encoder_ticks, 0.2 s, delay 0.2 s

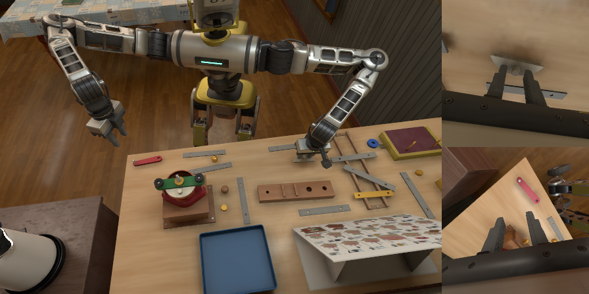R joints 132 54 -124 112 -68 84 143, 398 -250 223, 0 0 -100, -100 7 0, 36. L joints 102 101 -125 129 -98 82 44, 214 382 28, -20 -6 -98, 26 -96 0, 29. Torso joints 385. Base. Camera 776 206 827, -55 -16 -82, -22 97 -4
3552,2665,636,3321,1276,2999,3679,36,3211,3203,624,3515,932,2985,2549,29,385,0,0,2048

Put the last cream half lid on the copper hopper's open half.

3552,2665,636,3321,1276,2999,3679,36,3207,3200,619,3513,926,2976,2551,29,385,0,0,2048
